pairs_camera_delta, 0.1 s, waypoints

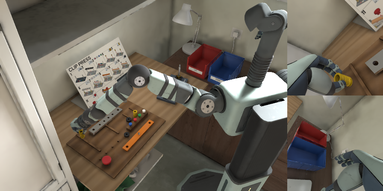R 673 -305 1444, 1 73 69, -30 -65 70, 81, tips 13 -10 103, 18 89 104, 3 90 105, -11 90 102. L -306 177 1250, 0 73 69, 88 33 -34, 14, tips 13 -25 104, 20 -51 105, 4 -53 105, -9 -36 47. Base. Camera 1091, 0 -73 -69

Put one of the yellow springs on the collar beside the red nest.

R: position x=+1 y=+0 z=+0 rotation rx=+0.0 ry=+0.0 rz=+0.1 | L: position x=+54 y=-44 z=+14 rotation rx=+0.0 ry=+0.1 rz=-0.1 grip=-13 thumb thumb_x=+1 thumb_y=-21 thumb_z=-8 index index_x=-2 index_y=+9 index_z=-3 middle middle_x=+0 middle_y=+10 middle_z=-4 ring ring_x=+0 ring_y=+0 ring_z=+0 | base forward=+0 left=+0 turn_left=+0.0
